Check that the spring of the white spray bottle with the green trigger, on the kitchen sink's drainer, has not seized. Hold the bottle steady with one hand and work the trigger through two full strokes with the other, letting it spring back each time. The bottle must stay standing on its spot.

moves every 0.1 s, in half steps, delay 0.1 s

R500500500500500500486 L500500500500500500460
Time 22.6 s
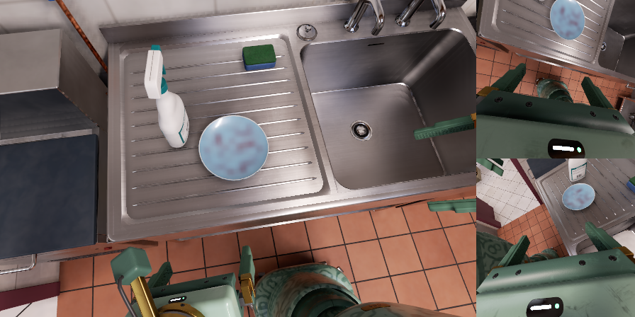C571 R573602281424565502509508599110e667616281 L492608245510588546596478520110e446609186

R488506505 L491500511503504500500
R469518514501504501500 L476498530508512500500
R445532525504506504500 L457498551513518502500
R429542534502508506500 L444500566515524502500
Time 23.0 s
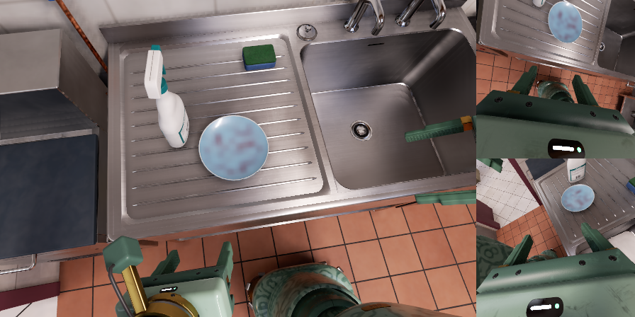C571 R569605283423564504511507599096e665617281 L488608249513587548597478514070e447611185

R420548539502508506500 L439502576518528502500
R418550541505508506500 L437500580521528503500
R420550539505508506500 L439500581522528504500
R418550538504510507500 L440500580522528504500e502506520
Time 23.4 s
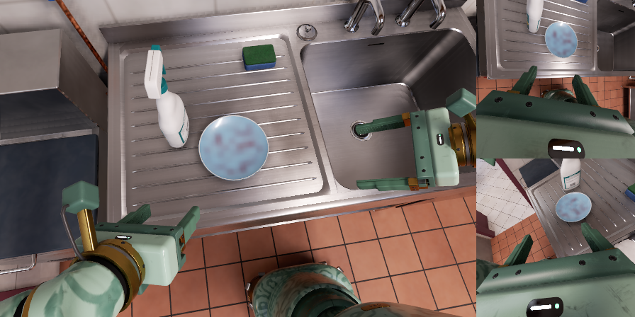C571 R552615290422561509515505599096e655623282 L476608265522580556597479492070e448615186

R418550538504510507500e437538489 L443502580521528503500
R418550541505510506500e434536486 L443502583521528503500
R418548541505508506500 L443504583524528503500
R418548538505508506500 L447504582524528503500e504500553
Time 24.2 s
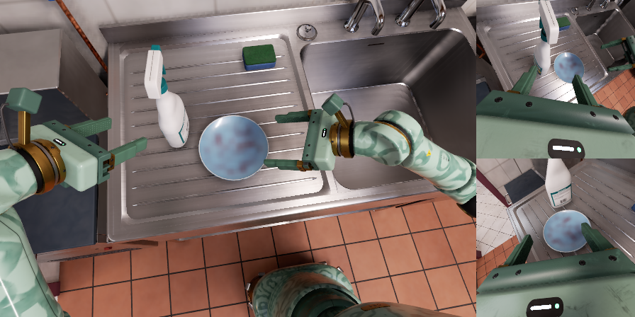C571 R518636306419554521526502596096e628635276 L453610299546563562585491448070e449614205

R426544531505508506500e444490488 L488524580518524502500
R442534525504506504500e458482495 L506522561515518502500
R466520516503506503500e473486497 L513516536513510502500
R487506506 L509506513507504502500
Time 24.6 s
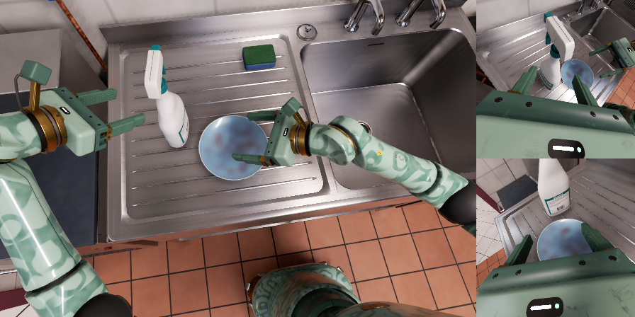C571 R504645312418551526531500595096e616633273 L451615315555557561575499434070e454612222

hold
hold
L500498500
hold
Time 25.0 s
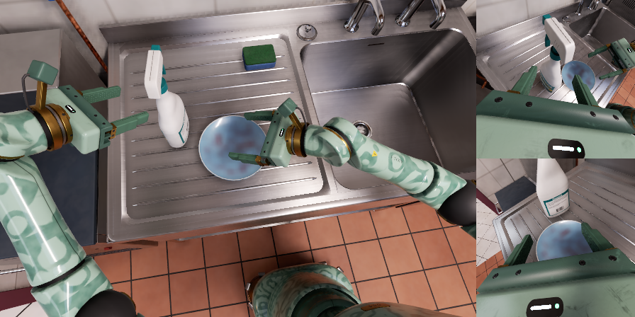C571 R503645313418550528532500595096e614632273 L452616315555556562575500433070e455613223

hold
Re512476516
R499498499e519452531
Re521438535
Re517436531
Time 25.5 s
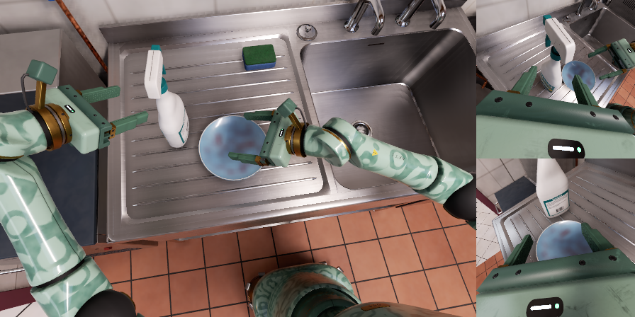C571 R503645313418550528532500595096e616628276 L452616315555556562575500433070e455613223

R501498499e513432526
Re506432522
R500498497e501430516
R500500497e497430511
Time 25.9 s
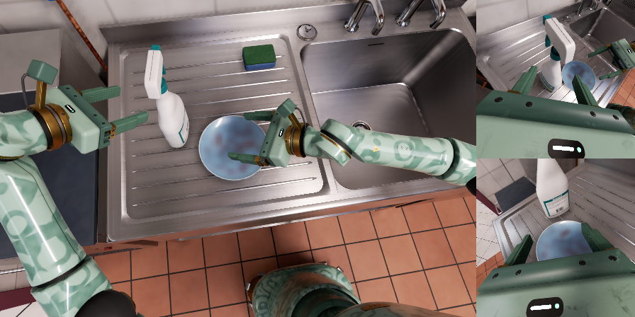C571 R503645313418550528532500595096e618614281 L452616315555556562575500433070e455613223

Re490432506
Re491452502
hold
hold
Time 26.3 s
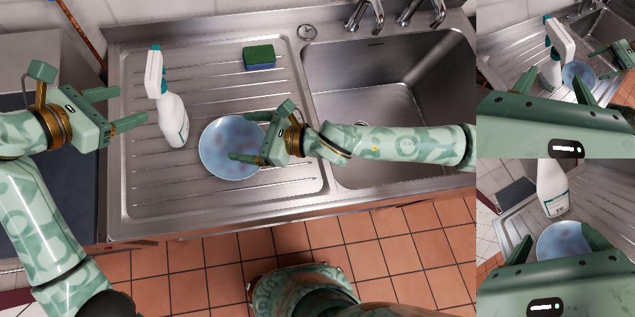C571 R503645313418550528532500595096e617602283 L452616315555556562575500433070e455613223

hold
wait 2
R501496499e503500503 Le500504506
Re502502506 L500496500e500508506
Re504506507 Le497510505
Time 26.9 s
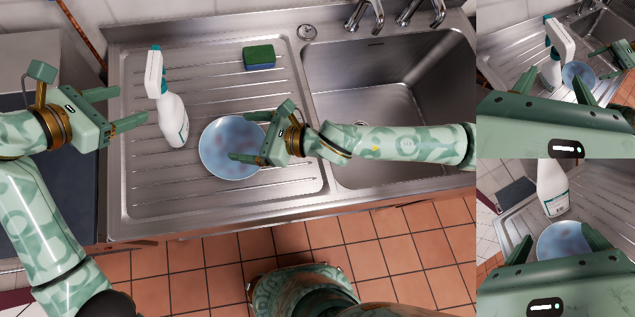C571 R503645313418550527532500595096e617601283 L452616315555556562575500433070e455613223

Re504508510 Le496512504
Re504508510 Le494514505
Re504510510 Le495516507
Re505510512 Le495516507
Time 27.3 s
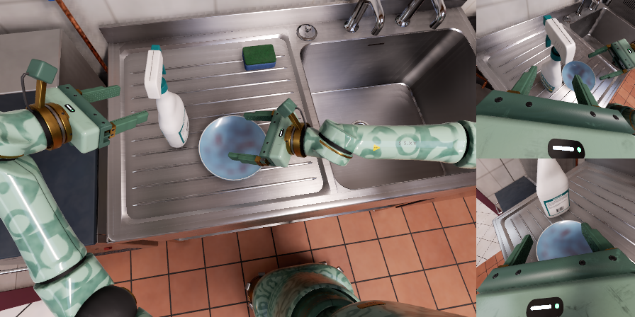C571 R503645313418550527532500595096e618603285 L452616316555556562575500433070e454616224

R500496497e503512513 L501496499e494520508
Re505512514 Le494520511
Re505512514 Le494522511
Re505514514 Le495522512
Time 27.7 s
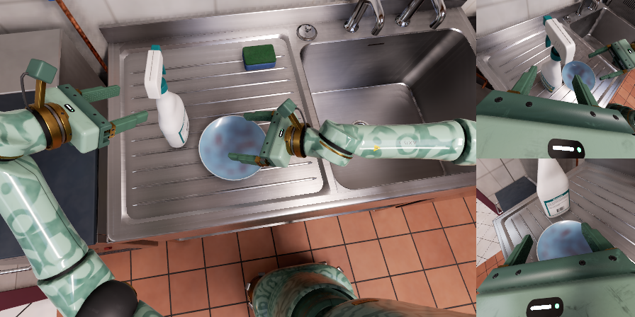C571 R503645313418550527532500595096e618605287 L452616315555556562575500433070e453620226

Re505514514 Le495522512
Re505514514 Le495522512
Re505514514 L501496499e494522514
Re503516516 Le495522515
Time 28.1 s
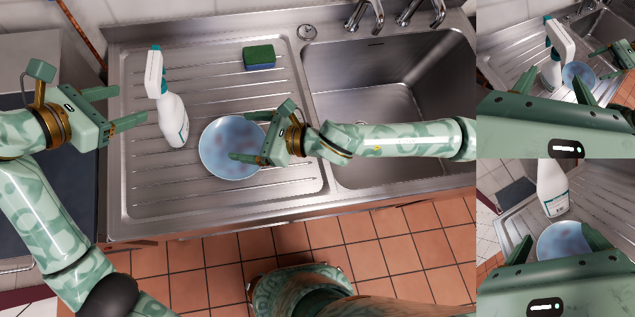C571 R503645313418550528532500595096e619608290 L452616315555556562575500434070e452624229

R501498499e503518516 Le496522517
Re503516513 Le496520517
Re502514511 Le496520517
Re501516513 Le496520517
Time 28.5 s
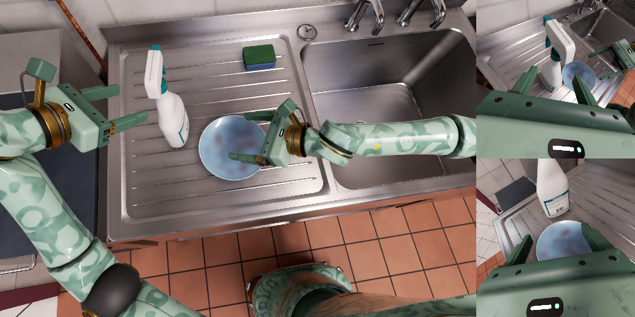C571 R503645313418550528532500595096e620612293 L452615315555556562575500433070e451629232

Re502518514 Le496520517
R501500499e501518513 Le498520518
Re501516513 Le498518518
R500498497503500500500e499518511 Le499518520
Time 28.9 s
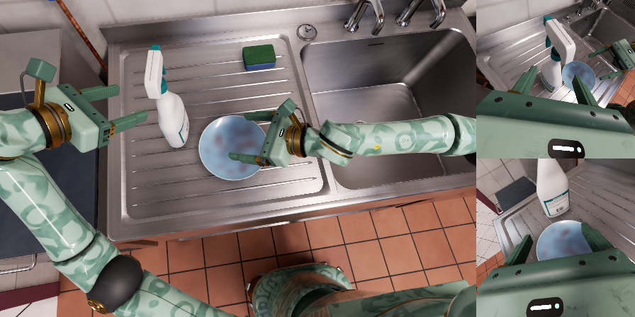C571 R503645313418550528532501595096e620615296 L452616315555556562575500434070e450633235

Re499520511 L500500500e499518520
R500500500e499518511 Le500516518
Re499518511 Le499514517
Re499518511 Le499514517
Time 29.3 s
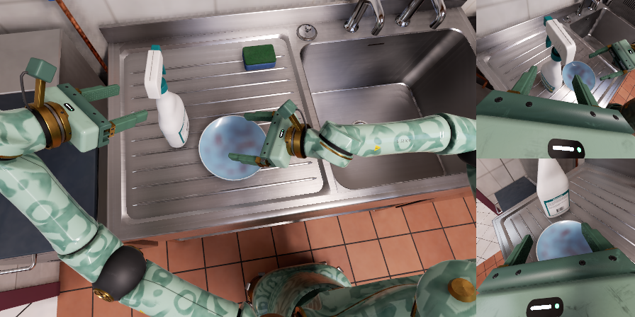C571 R503645313418550528532500595096e620619298 L451616315555556562575500433070e450637239

hold
R500500497e498512507 Le502510511
R502498496500498500500e498514507 L503498497
Re498514507 L501504501499500499500
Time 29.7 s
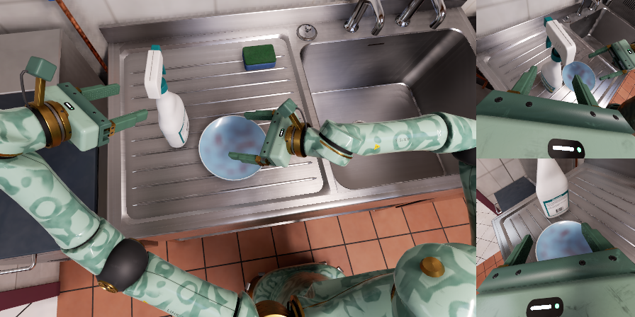C571 R503644313418549528532499595096e620622300 L452615315555556562575501433070e450639242

R500500503
Re499506501 Le501504504
R500500497
hold
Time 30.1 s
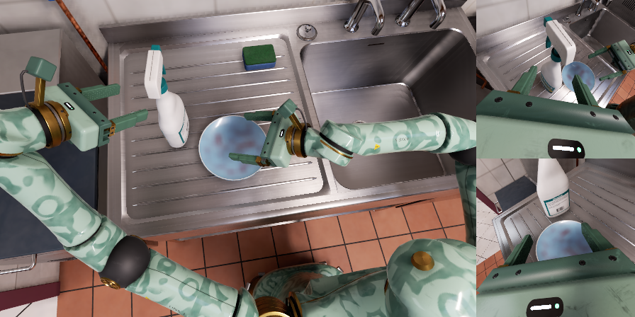C571 R503645313418550528532499595096e620623301 L452615315555556562575500433070e450639244

L501498499
L502498496
hold
hold
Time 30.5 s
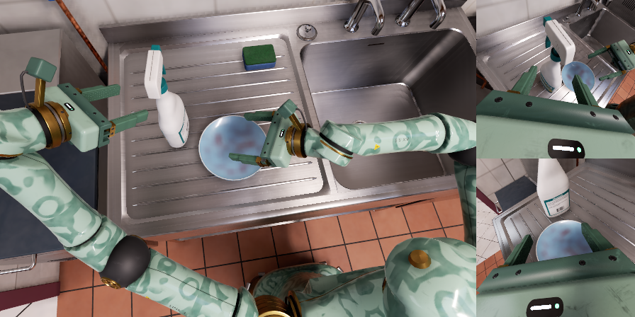C571 R503645313418550528532500595096e620624301 L452616315555556562575500433070e450640244

hold
Le497496487
Le493488480
hold
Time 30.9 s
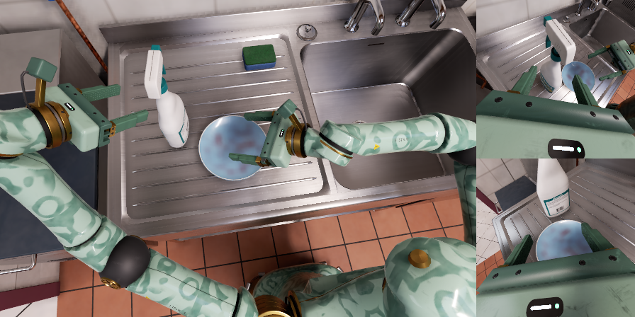C571 R503645313418550528532500595096e620624301 L452616316555556562575500433070e449639243

Le494490481
hold
Re499498501 Le497490484
hold
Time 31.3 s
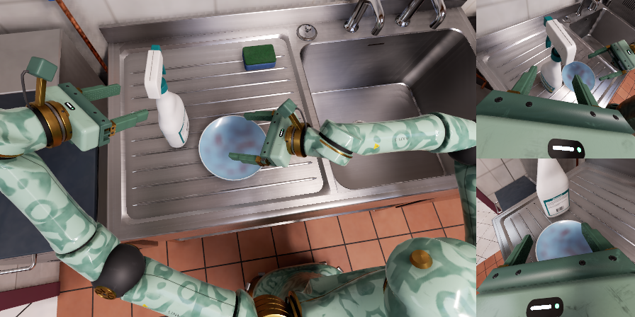C571 R503645313418550527532500595096e620623301 L452616316555556562575500433070e449637239

hold
hold
hold
L516518521503510497500
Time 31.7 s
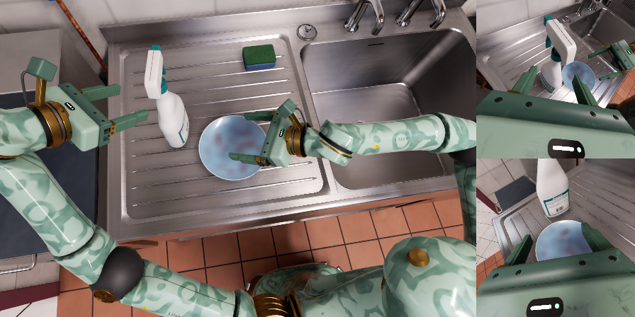C571 R503645313418550528532500595096e620623301 L452616316555556562575499433070e448636238

L533538546507520493500
L549550558508526491500
L555546553508526491500
L549534540507522493500
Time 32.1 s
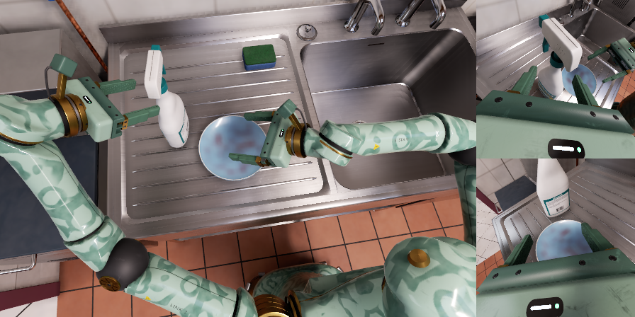C571 R503645313418550528532500595096e620624301 L457622323564552557566499425070e450640244

L540524526506516495500
L522512513
hold
hold
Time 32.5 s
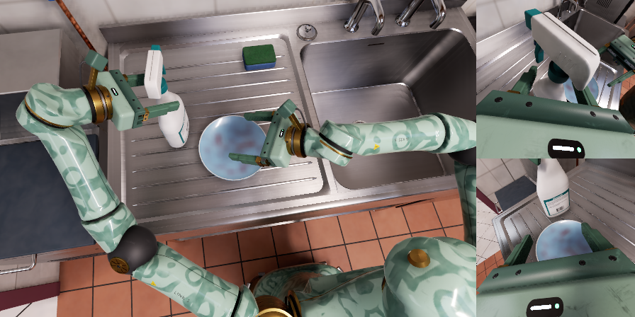C571 R503645313418550528532500595096e620624301 L465628330573547550557500418070e452644249

L500498497500500500460
L501498499500500500460
L501498499500500500465
hold
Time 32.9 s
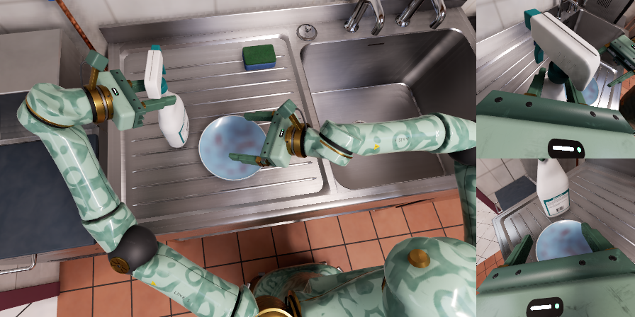C571 R503645313418550528532500595096e620624301 L465628330573547550557500418031e452644249

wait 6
L501496499
hold
hold
R493500501501500504500 L499496499500490500500
R486504505502500509500 L499496499500480500500
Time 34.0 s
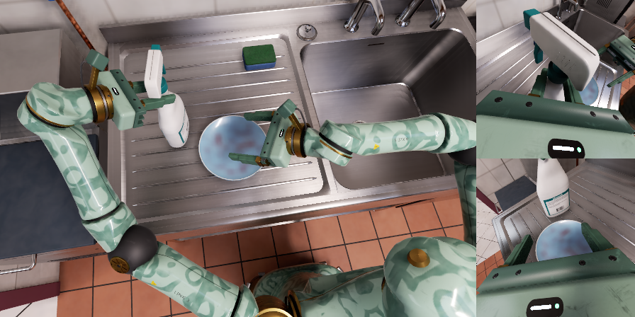C571 R503645313418550528532500595096e620624301 L465628330573547550557500418030e452644249

R478508509503498513500 L497496500500470500500
R474506513506498516500 L496496501500464500500
R471506512505498517500 L497494500500462500500
R471506512505500517500 L496494498500462500500
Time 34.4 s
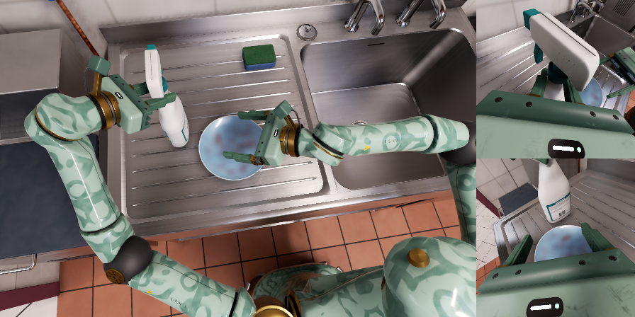C571 R498647315414543528531500595096e618628302 L465628331561547563572500430030e448649243

R472506511506500519500 L496494498501464499500
R472506511506498519500 L496494498503462500500
R471506512506498519500 L496494498501462501500
R471504512505498517500 L496494498500462500500
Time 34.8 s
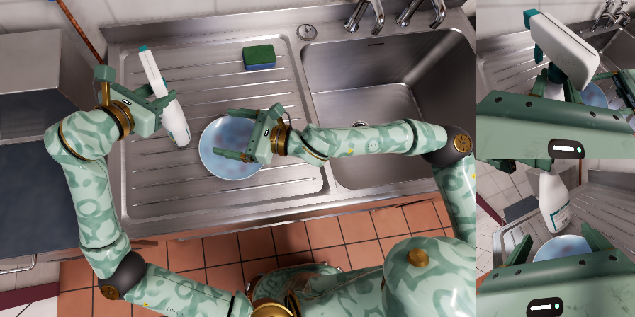C571 R492649317409531528529501596096e614637304 L464628331542547578588500453030e445652236

R470504511505498517500 L496494498501464499500
R470504511507500517500 L497492497503464500500
R470502511507500517500 L497492497501462501500
R471500510505498517500 L497492497500464500500
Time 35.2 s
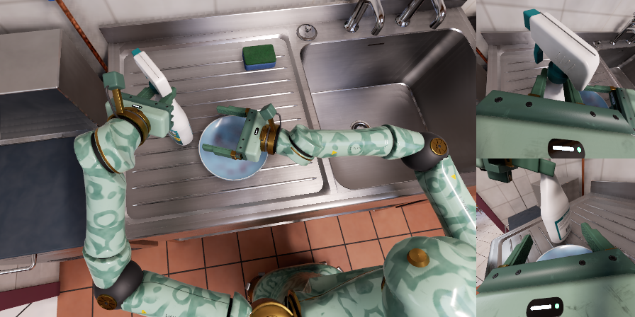C571 R485650320406519527528500596096e609647304 L463629332520547586598500478030e444652232

R477498507503498516500 L497492497501470499500
R483498505503500513500 L499494496501476499500
R491496502 L499492496503486500500
L502492496
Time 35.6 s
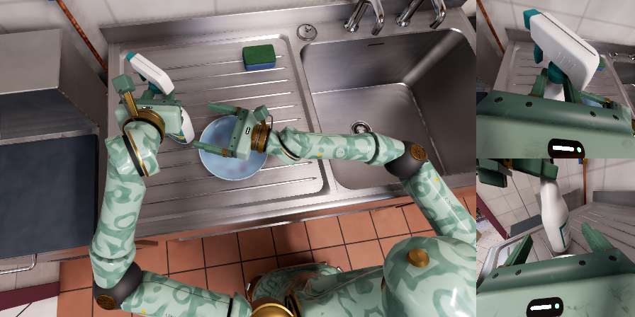C571 R480651322404508527527500596096e604655302 L462628332500547588600500501030e444651233

hold
L503496497500500500500
hold
hold
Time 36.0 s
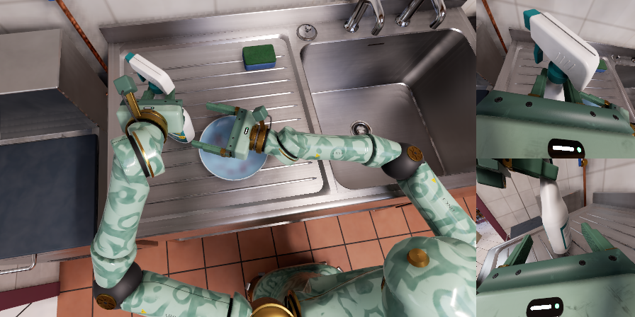C571 R479651322404507527527500596096e604656302 L462628332497547588600500503030e444651233

hold
R503496497
R504496496
hold
R502496496
hold
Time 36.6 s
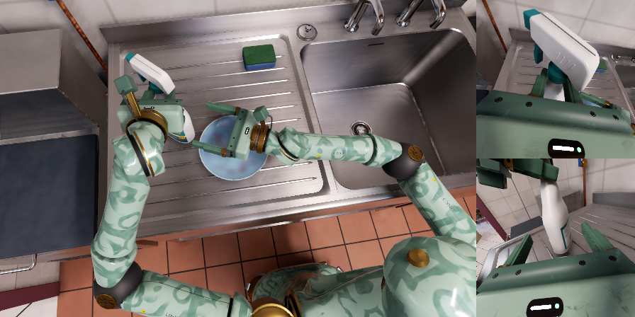C571 R480650322404507527527500596096e604656302 L462628332497547588600500503030e444651233

hold
R470500505
R441504512
R436506512
R454502509
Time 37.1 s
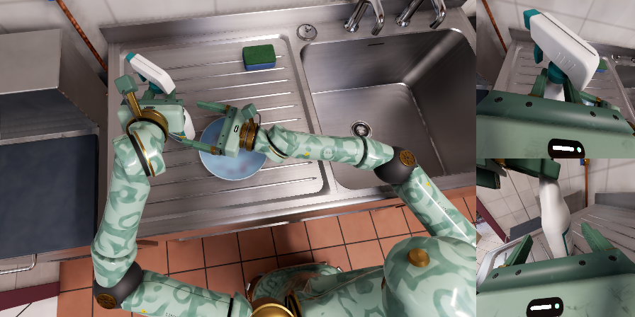C571 R472651324404507527527500596096e598655299 L462628332497547588600500503030e444651233

R478498506
R493496501
L502494496
R500498497500500500460
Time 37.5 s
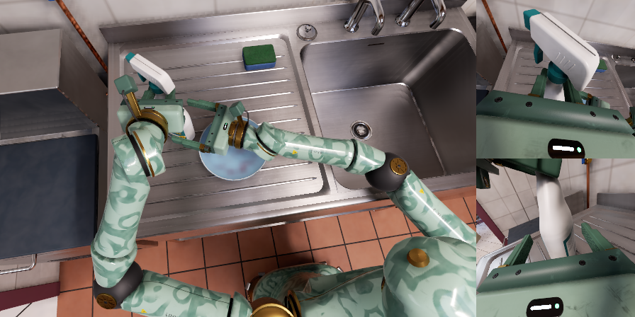C571 R467651325404507527527500596096e591652293 L462628332497547588600500503030e444651233

R503498497500500500460
R503498497500500500460
R501498499500500500482
hold
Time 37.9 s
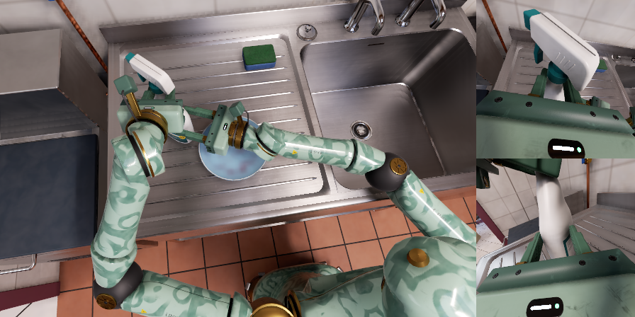C571 R467651325404507527527500596052e591652293 L462628332497547588600500503030e444651233

hold
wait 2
L503494495500502500540
L503494495500502500540
L503496497499500499540
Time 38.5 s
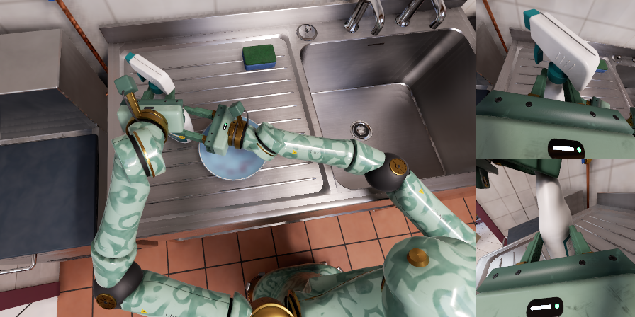C571 R467651325404507527527500596051e590652293 L462628332497547588600500503041e444651233

L500500500499500499518
hold
hold
L501500499501508501500
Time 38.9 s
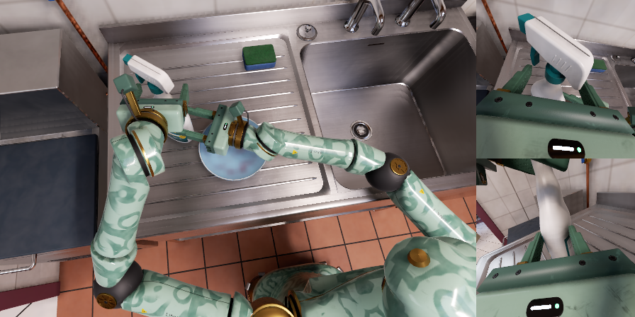C571 R467651325404507527527500596050e590652293 L462628332498547588600500503088e444651233

L500502503500520503500
L496500504498532504500
L497496505500536506500
L498494504501538504500
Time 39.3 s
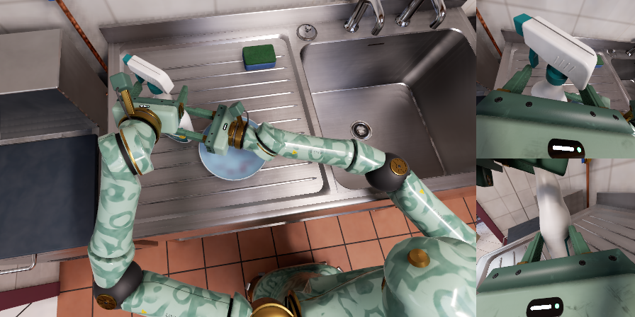C571 R467651325404507527527500596050e590652293 L462628332508548588599501490088e444651233

L500492503501538504500
L501490501501536504500
L504488499500530506500
L504490496500520503500
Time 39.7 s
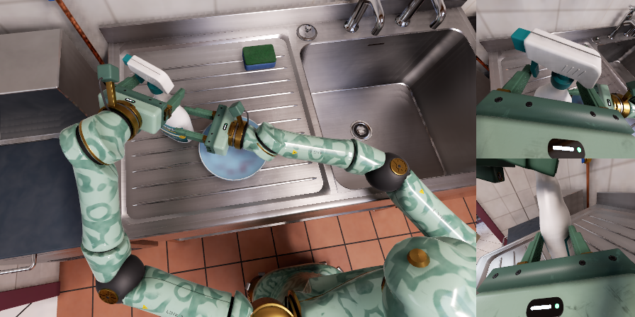C571 R467651325404507527527500596050e590652293 L461627333527548584594504467088e445651236

hold
hold
L501498499
hold
L501498499500500500460
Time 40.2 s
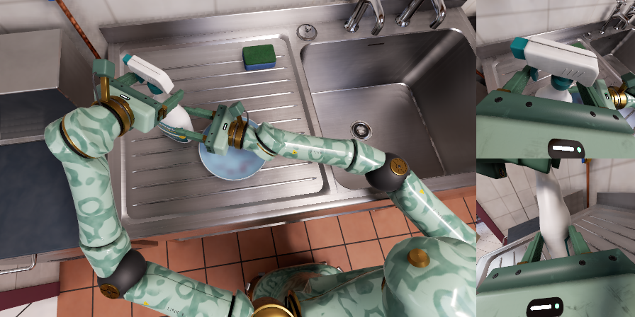C571 R467651325404507527527500596050e590652293 L462626333536548580589506455088e446650238

L501498499500500500460
L503498497500500500460
hold
L500496497
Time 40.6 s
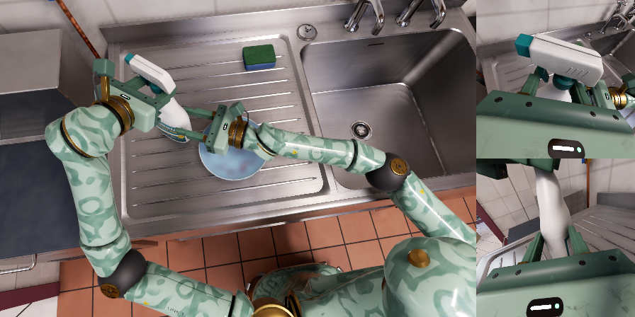C571 R467651325404507527527500596048e590652293 L462626333537548580589505456052e446650238

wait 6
L502494496
hold
hold
L502496496501500501536
hold
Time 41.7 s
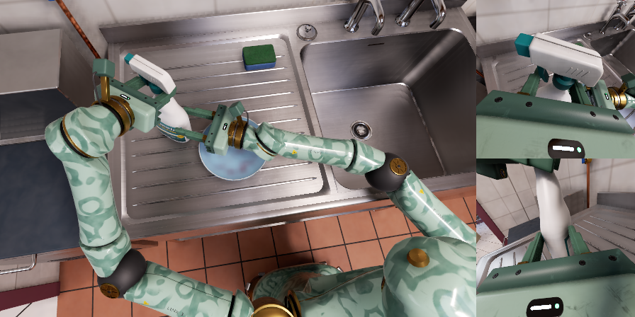C571 R467651325404507527527500596048e590652293 L462626333536548580590505456051e446650238

L502496496
hold
hold
hold
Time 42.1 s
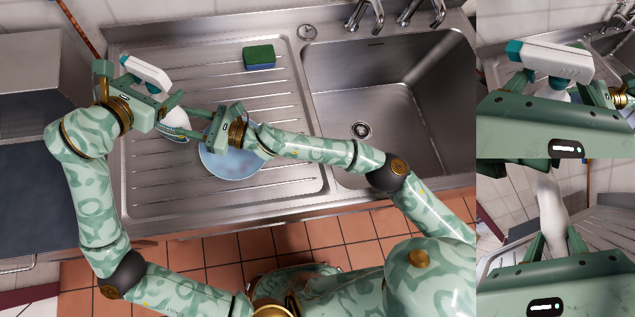C571 R467651325404507527527500596046e590652293 L461626333536548580590506456088e446650237

hold
hold
L503502500
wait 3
L501498499500500500460
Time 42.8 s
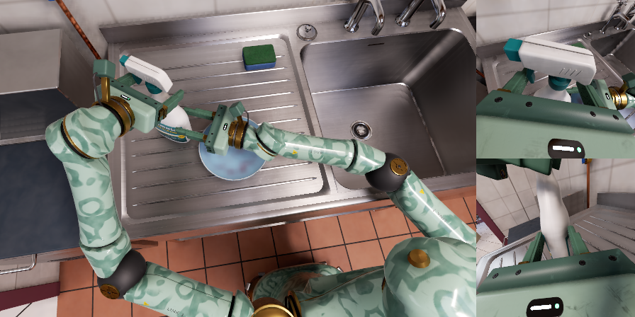C571 R467651325404507527527500596046e590652293 L462626333536548580590506456088e446650237

L501498499500500500460
L504500499500502500467
hold
hold
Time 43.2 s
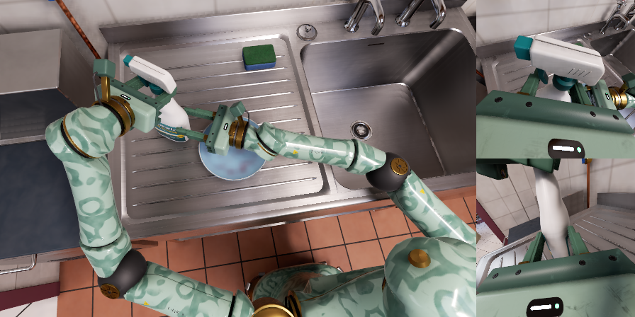C571 R468651325404507527527500596046e591652294 L462626333537548580589506456052e446650238

hold
L501498499500500503536
hold
hold
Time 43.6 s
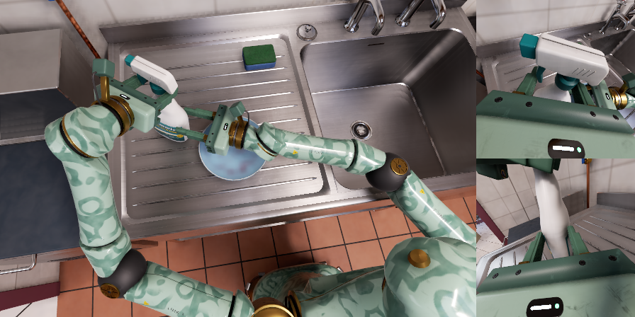C571 R467651325404507527527500596046e591652294 L462626333537548579589506455074e446650238

L500498497
L502498496500500500500
hold
L501498499
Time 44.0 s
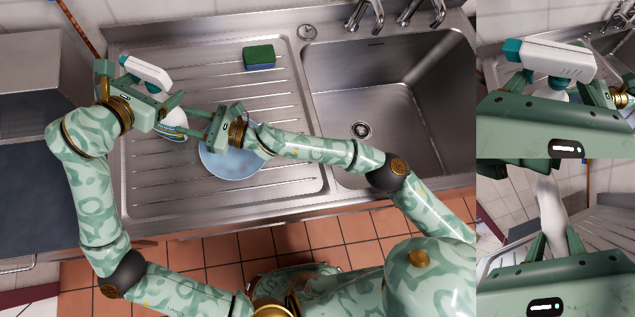C571 R467651325404507527527500596042e590652293 L461626333536548580589506456088e446650238

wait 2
L497498500501488499512
L492500500501474499500
L487500498501468499500
L490500498500472497500
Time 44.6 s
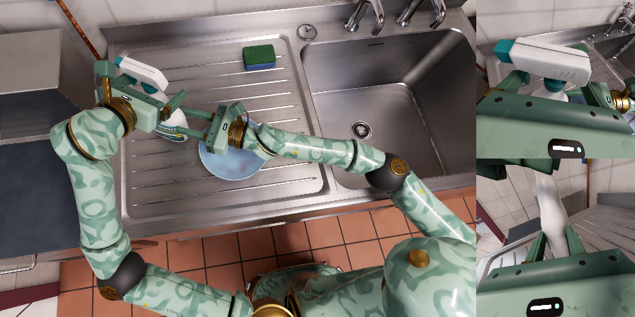C571 R467651325404507527527500596040e590652293 L461626333530548583593505463100e445651236

hold
R501498499
hold
hold
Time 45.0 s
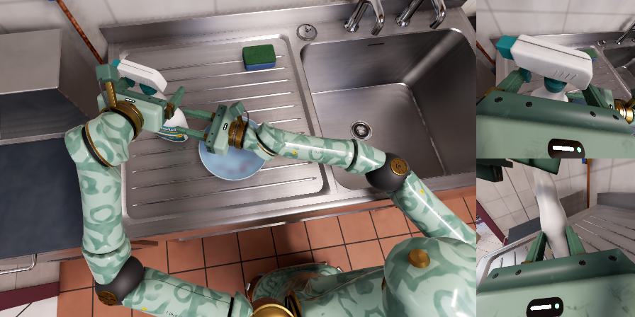C571 R467651325404507527527500596040e591652293 L459627333520548586597504475100e445651235

L497498497501488499500
L493500495501476499500
L493500493500470497500
L493500493500468497500
